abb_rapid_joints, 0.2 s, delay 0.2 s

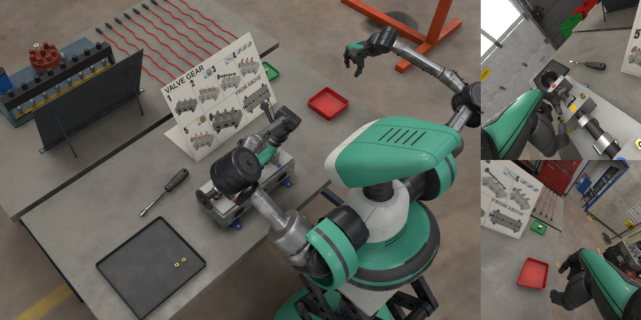R joints 122 87 -88 114 -102 86 -140, 472 -401 251, -1 0 -100, 97 -26 -1, 22, tips 15 21 124, 16 72 125, 6 44 74, -10 40 66, -21 39 60. L joints 139 16 -120 108 109 -99 154, 425 91 156, -1 0 -100, -20 -98 0, 7, tips 17 -31 106, 20 -61 108, 7 -44 64, -10 -42 57, -22 -41 51. Torso joints 226. Base. Camera -257 697 1404, 47 -38 -80, -65 -76 -2
T_ROB_R: MoveAbsJ [122.3,86.7,-87.7,113.7,-102.4,85.8,-139.8], vmax, fine, tool0;
T_ROB_R: g_MoveTo 22.3;
T_ROB_R: Set_thumb [15.2,20.7,124.3];
T_ROB_R: Set_index [15.6,72.4,125.1];
T_ROB_R: Set_middle [6.1,43.7,74.0];
T_ROB_R: Set_ring [-9.6,39.8,66.3];
T_ROB_R: Set_little [-20.8,39.1,60.0];
T_ROB_L: MoveAbsJ [139.4,16.4,-120.3,108.2,108.8,-99.2,153.6], vmax, fine, tool0;
T_ROB_L: g_MoveTo 7.0;
T_ROB_L: Set_thumb [16.8,-30.9,106.4];
T_ROB_L: Set_index [20.0,-61.3,108.3];
T_ROB_L: Set_middle [6.8,-44.4,63.9];
T_ROB_L: Set_ring [-9.7,-41.6,56.9];
T_ROB_L: Set_little [-21.8,-41.3,51.3];
Set_torso [225.6];
Set_base [0.0,0.0,0.0];

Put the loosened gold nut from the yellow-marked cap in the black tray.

T_ROB_R: MoveAbsJ [122.1,86.7,-87.9,113.8,-102.5,85.5,-139.7], vmax, fine, tool0;
T_ROB_R: Set_thumb [15.2,20.8,124.3];
T_ROB_R: Set_index [15.6,72.5,125.1];
T_ROB_R: Set_ring [-9.7,39.7,66.2];
T_ROB_R: Set_little [-20.6,39.1,60.1];
T_ROB_L: MoveAbsJ [141.5,32.4,-118.6,127.3,84.0,-83.4,117.8], vmax, fine, tool0;
T_ROB_L: Set_thumb [17.8,-31.0,106.3];
T_ROB_L: Set_index [18.5,-63.5,108.2];
T_ROB_L: Set_middle [6.3,-43.3,72.8];
T_ROB_L: Set_ring [-9.7,-40.5,61.9];
T_ROB_L: Set_little [-21.1,-38.9,56.8];
Set_torso [226.9];
Set_base [0.1,0.0,0.0];
